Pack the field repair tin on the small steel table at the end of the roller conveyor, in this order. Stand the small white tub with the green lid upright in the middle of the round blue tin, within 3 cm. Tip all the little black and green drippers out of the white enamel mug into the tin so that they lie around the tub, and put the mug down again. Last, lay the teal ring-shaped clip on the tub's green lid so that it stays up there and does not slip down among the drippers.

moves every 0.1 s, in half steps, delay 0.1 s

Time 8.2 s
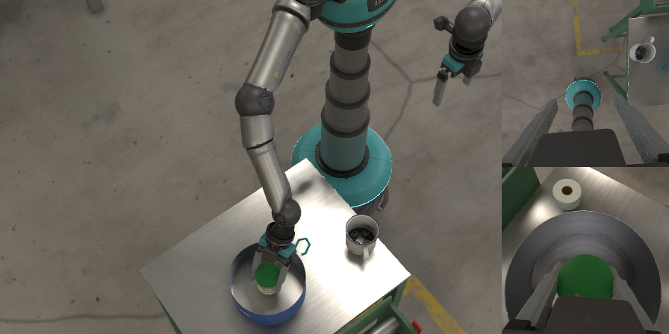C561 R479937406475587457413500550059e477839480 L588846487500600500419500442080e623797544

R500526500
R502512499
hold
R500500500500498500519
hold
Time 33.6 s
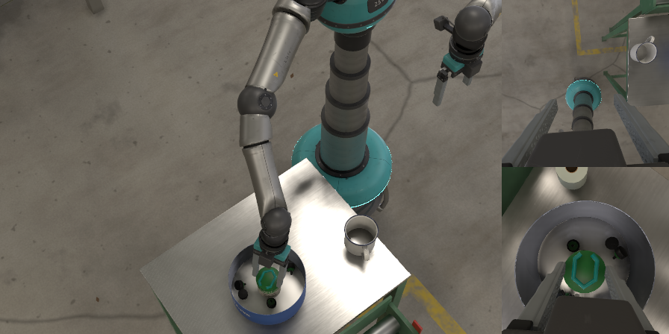C561 R481932409488597477411500545056e478840480 L588846487500600500419500442080e622798544

hold
R500492500
R501480502
R502460503
R503442505500500500524
R504422507
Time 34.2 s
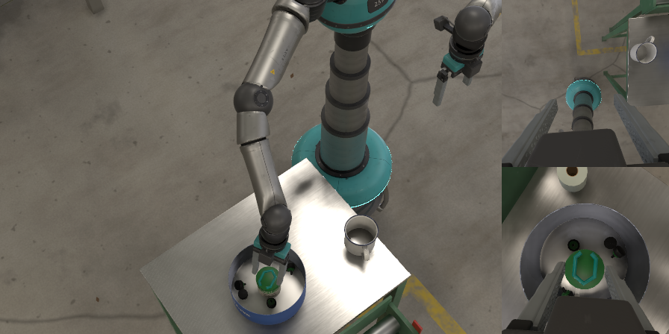C561 R481927409488597477411500545056e475837481 L588846487500600501419500442080e622798544

R506408510
R506412510e469462514
R505424509
R506446506
R503468505503502501500
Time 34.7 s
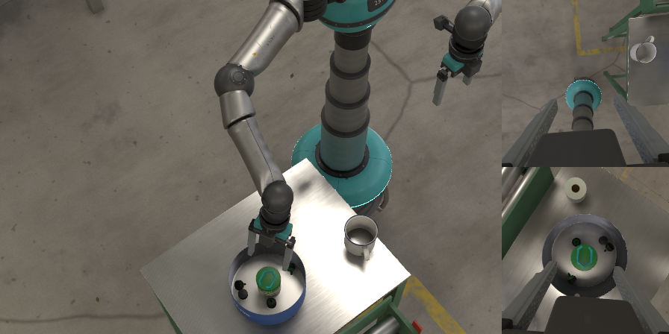C561 R483903412488597477411500545080e465826486 L588846487500600501419500442080e623797544

R501484502
R500496500500500500500
hold
hold
hold
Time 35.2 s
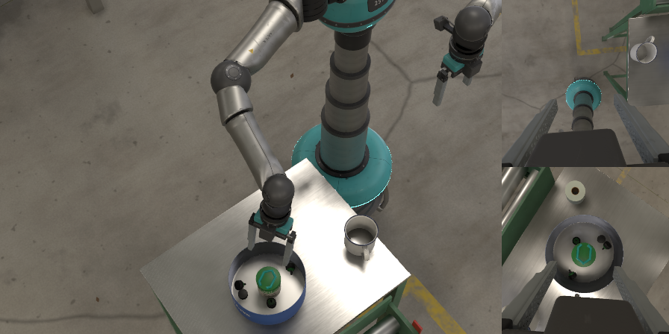C561 R483900412488597478411499545080e465825486 L588846487500600501419500442080e623797544

hold
hold
hold
hold
hold
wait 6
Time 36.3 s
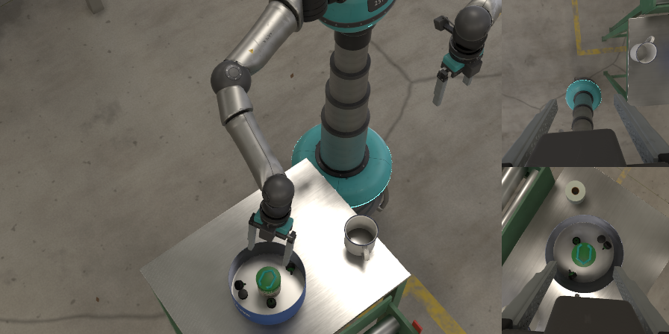C561 R483900412488597478411499545080e465825486 L588846487500600500419500442080e623797544

done
